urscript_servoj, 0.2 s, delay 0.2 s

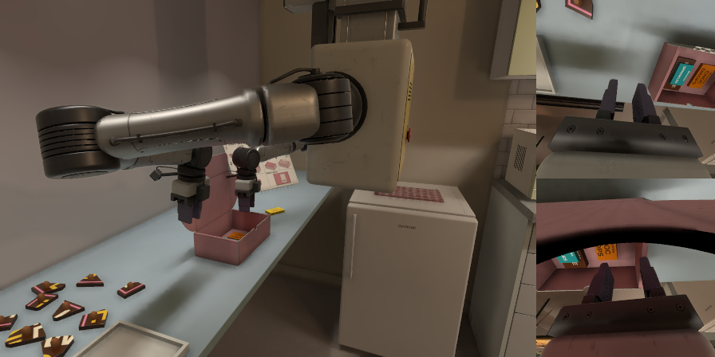R joints 61 47 -86 118 64 -84 62, 411 -187 974, 0 0 -100, 17 -99 0, 42. L joints 82 39 -101 125 67 -80 90, 411 128 1046, 13 0 -99, 2 -100 0, 26. Torso joints 632. Base. Camera -111 760 1347, 41 -88 -24, -91 -42 0
servoj([1.0578, 0.8123, -1.5042, 2.0585, 1.1148, -1.4655, 1.0882]) # right
rq_move(140) # right
servoj([1.4284, 0.6820, -1.7701, 2.1850, 1.1735, -1.3968, 1.5794]) # left
rq_move(184) # left
set_torso([0.632])
set_base([0.000, 0.000, 0.0000])

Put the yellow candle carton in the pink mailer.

servoj([1.0658, 1.0269, -1.5157, 2.0574, 1.1575, -1.3619, 0.6026]) # right
rq_move(89) # right
set_base([0.000, 0.000, 0.0001])
